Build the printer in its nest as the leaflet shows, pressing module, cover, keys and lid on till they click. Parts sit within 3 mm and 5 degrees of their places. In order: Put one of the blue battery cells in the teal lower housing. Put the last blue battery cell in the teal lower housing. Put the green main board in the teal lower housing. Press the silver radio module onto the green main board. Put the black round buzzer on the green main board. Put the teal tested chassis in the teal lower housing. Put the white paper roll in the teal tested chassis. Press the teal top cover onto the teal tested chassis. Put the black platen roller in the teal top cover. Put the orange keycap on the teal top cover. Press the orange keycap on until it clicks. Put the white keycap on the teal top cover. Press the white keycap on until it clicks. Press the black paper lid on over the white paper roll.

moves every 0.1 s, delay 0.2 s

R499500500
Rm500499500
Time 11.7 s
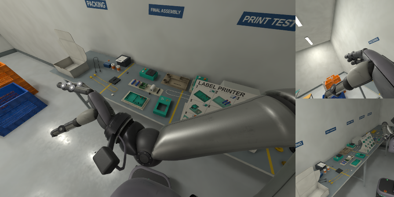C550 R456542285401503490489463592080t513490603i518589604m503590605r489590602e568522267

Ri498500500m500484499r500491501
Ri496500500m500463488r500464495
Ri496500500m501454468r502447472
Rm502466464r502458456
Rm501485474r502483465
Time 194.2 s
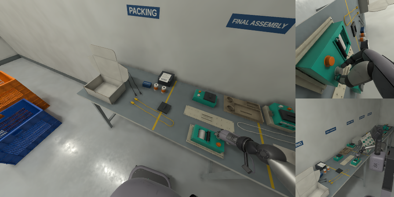C550 R601638301529590533427498568010t512524604i513557605m505537555r492535549e604578201

R508489495m500500504r500499504
R511494493m500500503r500500503
R508501495
R504507497m500500502r500500501
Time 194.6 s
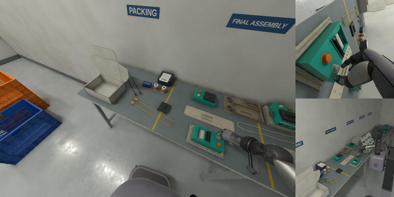C550 R604635299529590533427498568012t513522604i513557605m505536560r492534554e603579199

R500510500
R499510500
R500512500
R500514500i500501501
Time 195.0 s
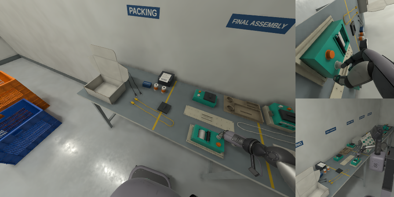C550 R605637299529590534427498568011t513522604i513556604m505536562r492534555e603579199

hold
R500511499i500502502
R501503499i500503502
R501495499
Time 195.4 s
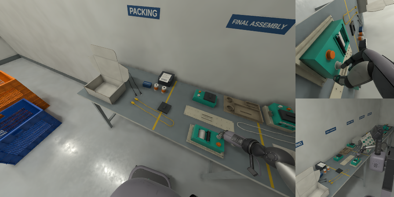C550 R605637299529589535427497568011t513522604i513555604m505536562r492534555e604579199

R500494500i500503502
hold
R498496501i500499499
hold
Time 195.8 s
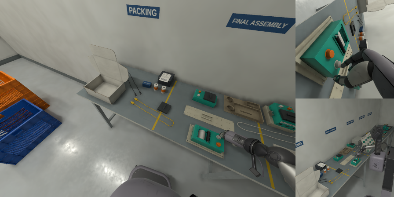C550 R605635298528590533427498568013t513522604i512559607m505536562r492534555e602579198

hold
hold
hold
R499500501
hold
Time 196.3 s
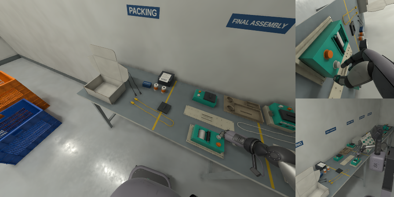C550 R605635298529590533427498568012t513522604i513557605m505536562r492534555e602579198

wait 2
R498487502
R493476506
R478477519500499500500
R461489533500497500500
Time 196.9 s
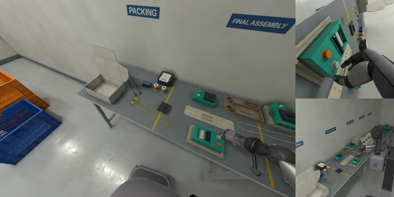C550 R604633299529590533427498568012t513522604i513557605m505536562r492534555e602579198

R448500544499496500500
R443505549499496500500
R441506549500496500500
R441506549500496500500
